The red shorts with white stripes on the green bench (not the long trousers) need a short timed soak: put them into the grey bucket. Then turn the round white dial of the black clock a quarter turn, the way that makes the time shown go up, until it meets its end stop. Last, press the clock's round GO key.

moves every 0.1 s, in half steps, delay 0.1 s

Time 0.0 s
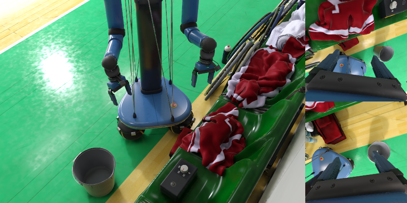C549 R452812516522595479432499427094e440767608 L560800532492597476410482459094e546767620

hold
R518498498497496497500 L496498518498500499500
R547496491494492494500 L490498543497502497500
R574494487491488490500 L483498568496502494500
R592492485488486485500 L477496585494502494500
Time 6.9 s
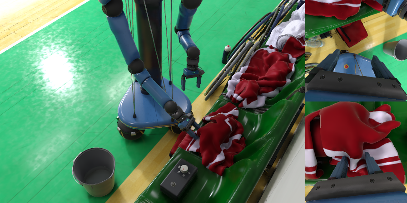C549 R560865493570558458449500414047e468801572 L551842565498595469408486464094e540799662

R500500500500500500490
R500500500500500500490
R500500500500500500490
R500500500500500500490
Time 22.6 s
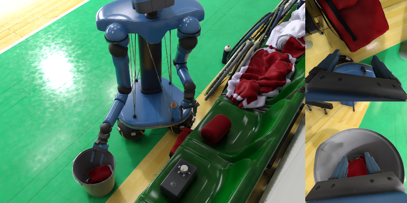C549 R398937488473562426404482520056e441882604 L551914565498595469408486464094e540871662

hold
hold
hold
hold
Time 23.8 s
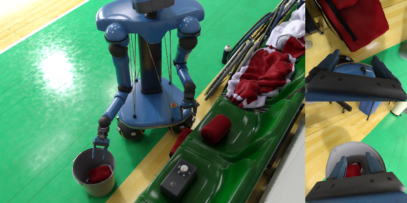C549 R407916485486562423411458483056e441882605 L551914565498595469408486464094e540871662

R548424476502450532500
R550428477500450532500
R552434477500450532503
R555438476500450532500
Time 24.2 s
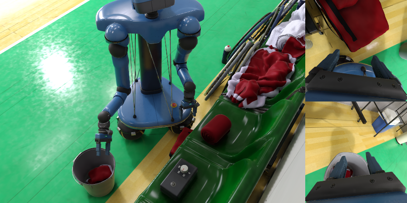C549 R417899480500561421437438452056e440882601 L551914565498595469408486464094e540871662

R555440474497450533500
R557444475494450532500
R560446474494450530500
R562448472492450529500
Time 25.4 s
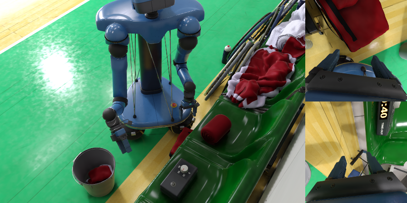C549 R459863463544561434554423465059e438875566 L551914565498595469408486464094e540871662

R568454473479450525500
R568456473477450524500
R569458471477452524500
R569462471476452521500
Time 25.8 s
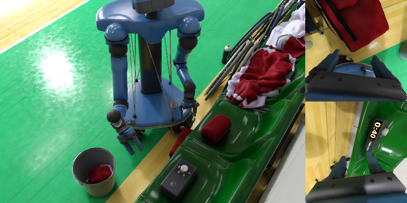C549 R475853457556560443574433502059e441868552 L551914565498595469408486464094e540871662

R572466469474452521500
R574472470474452521500
R576474469472452520500
R579478466471452518500
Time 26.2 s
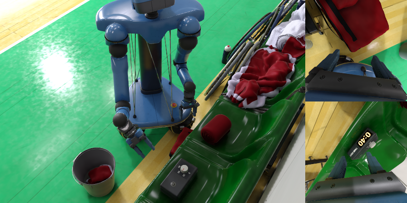C549 R493845449566560455575453547059e448856538 L551914565498595469408486464094e540871662

R586482464471452516500
R591488463471452516500
R591494461470452515503
R591500461468452512500
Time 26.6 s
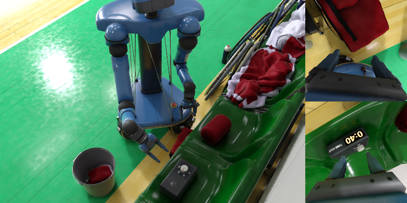C549 R510842443573560467558472576059e454846530 L551914565498595469408486464094e540871662

R589504461469454511500
R574506468474464508500
R555506476481474506500
R528506486489486502500
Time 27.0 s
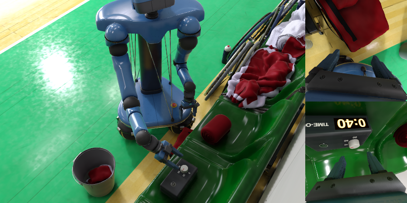C549 R529842435577560479530495595062e463829521 L551914565498595469408486464094e540871662

R506502494
hold
hold
hold
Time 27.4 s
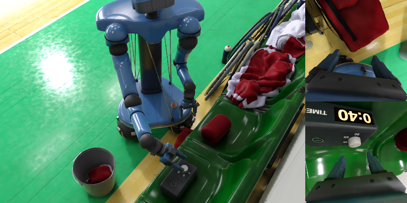C549 R533843433578560481524500597062e465823520 L551914565498595469408486464094e540871662

hold
R509514499
R515528499499498502500
R517532499
R513532498
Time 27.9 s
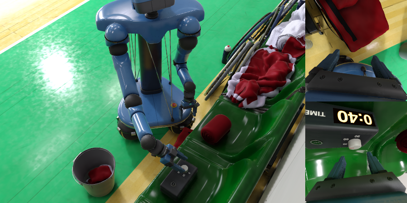C549 R535846433578560481523500597062e465822520 L551914565498595469408486464094e540871662

R509534499
R506530500
R502518501
R500506500
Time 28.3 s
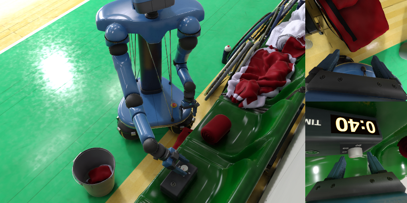C549 R537853433578560481523500597062e467822520 L551914565498595469408486464094e540871662

hold
R500500500500500500460
R500500500500500500460
R500500500500500500460
hold
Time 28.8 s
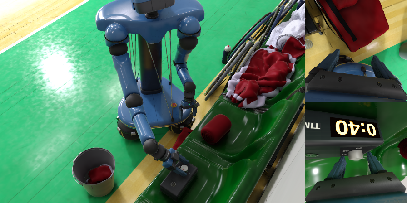C549 R537854433578560481523501597062e467822520 L551914565498595469408486464094e540871662

R500498500500500500460
R500498500500500500460
R498498499500500500490
R498498499500500500490
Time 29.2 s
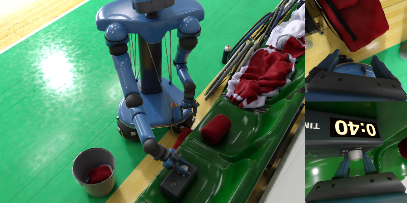C549 R537854433577560481523500597038e467821520 L551914565498595469408486464094e540871662

R500498500500500500490
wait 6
R498496499
hold
hold
R501496498500510500500
R499496497500520500500
R499496497500526500500
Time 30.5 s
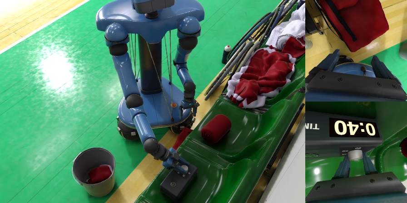C549 R537854432576561478528500596038e467823520 L551914565498595469408486464094e540871661

R499496497501532498500
R499496497499536497500
R498496499498536499500
R498496499500538500500
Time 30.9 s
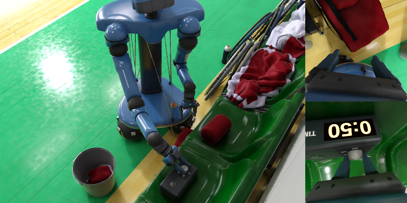C549 R536854432567561457554500584038e469839529 L551914565498595469408486464094e540871661

R498496499500538500500
R499496497498538499500
R499496497498536499500
R496496499498536499500
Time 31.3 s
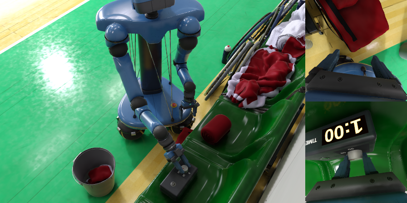C549 R536854431552561440576500565038e472844535 L551914565498595469408486464094e540871662

R496496499500538500500
R497496501500538500500
R497496501499538502500
R496496501499538502500
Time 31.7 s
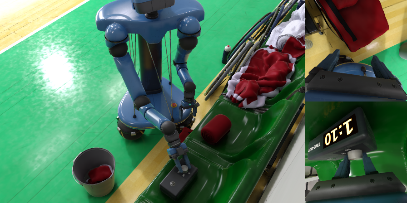C549 R536854431535561429590500544038e476845537 L551914565498595469408486464094e540871662

R496496501498538499500
R496496501498538499500
R497496501500538500500
R497496501500538500500
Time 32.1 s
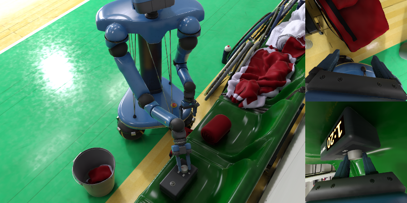C549 R535854431510561421599500513038e484841539 L551914565498595469408486464094e540871662

R497498501499538502500
R497498501499536502500
R497498503500532500500
R497498503500528500500
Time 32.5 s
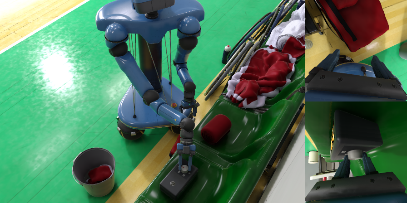C549 R534854431488561421599500485038e491832538 L551914565498595469408486464094e540871662

R497498501500524500500
R497498501500520500500
R499498502500514500500
R499498502
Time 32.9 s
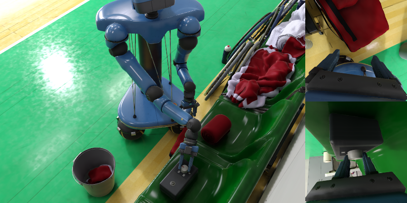C549 R534854431476560424595500470038e496822536 L551914565498595469408486464094e540871662

hold
R499498502500502500500
hold
hold
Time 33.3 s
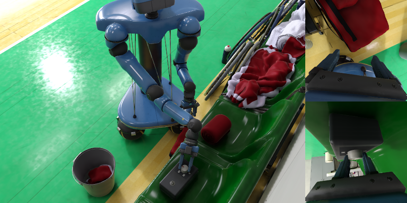C549 R534854431476561424595500470038e496821536 L551914565498595469408486464094e540871662

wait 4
R499498504
hold
hold
hold
R499498502502500501518
hold
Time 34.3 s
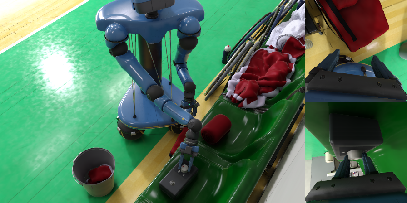C549 R534854431476561424595500469038e496822536 L551914565498595469408486464094e540871662

hold
hold
hold
R500500500
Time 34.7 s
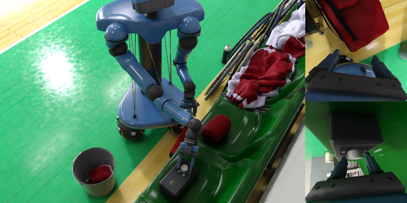C549 R534854431476561425595500469056e496821536 L551914565498595469408486464094e540871662

R501486498499496502496
R499460497499490504500
R494454492501482504488
R489468484502476507500
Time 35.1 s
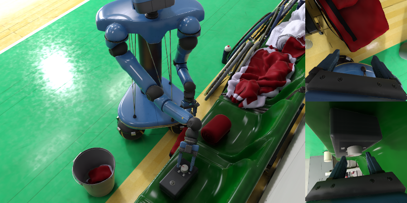C549 R534848431479560423597502475056e494824536 L551914565498595469408486464094e540871661

R482486477502470511480
R477496473500468513500
R476500471501470511492
R478502471501470511500
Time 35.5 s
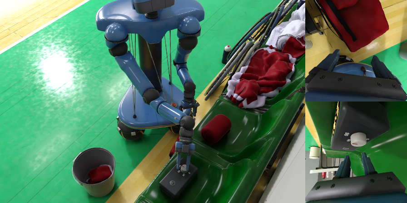C549 R530846426490560421599509494036e490829535 L551914565498595469408486464094e540871661

R477502473499468510491
R475502473499468510500
R475502473499468510492
R478500471498468512500
